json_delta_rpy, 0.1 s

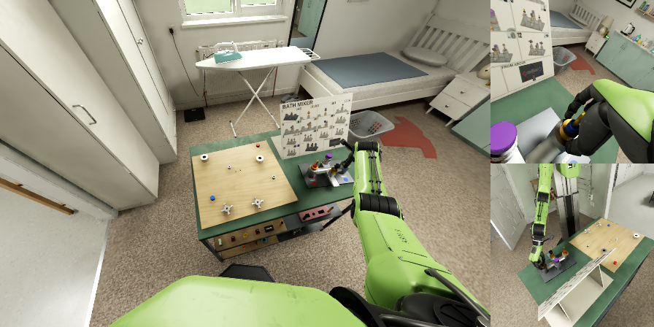R 665 -461 87, 10 8 -99, 64 -77 0, 19, tips 5 22 124, 25 67 126, 7 45 69, -10 41 62. Base. Camera 124 6 734, 60 5 -80, 9 -100 0

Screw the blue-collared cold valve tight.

{"arm": {"grip": 0.07, "thumb": {"thumb_x": 1.2, "thumb_y": 3.1, "thumb_z": 0.1}, "index": {"index_x": -1.6, "index_y": -1.3, "index_z": 0.1}}}
